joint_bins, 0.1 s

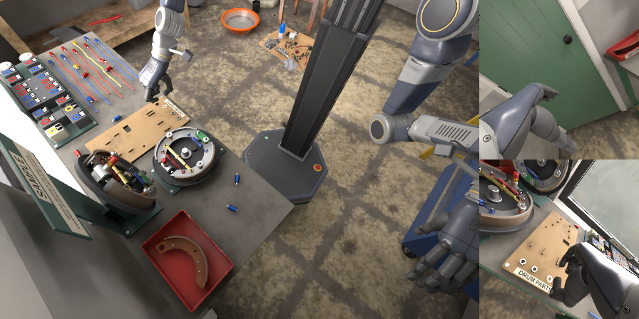R joints 87 96 -133 108 30 -23 74, 397 -404 49, 0 0 -100, 99 -14 0, 12, tips 17 28 106, 17 66 108, 6 44 74, -10 40 66, -22 39 60. L joints 58 17 -12 113 39 -86 -32, 443 404 164, 29 0 -96, -96 0 -29, 96, tips 15 12 123, 21 -106 124, 4 -106 125, -13 -107 122, -28 -104 102. Torso joints 602. Base. Camera 700 138 640, -40 -27 -88, -59 81 2

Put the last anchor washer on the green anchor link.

129 123 127 125 124 128 128 32 128 128 128 128 128 128 128 128 128 128 128 128 128 128 128 128 128 128 128 128 128 128 255 128 128 128 128 128 128 128 128 128 128 128 128 128 128 128 128 128 128 128
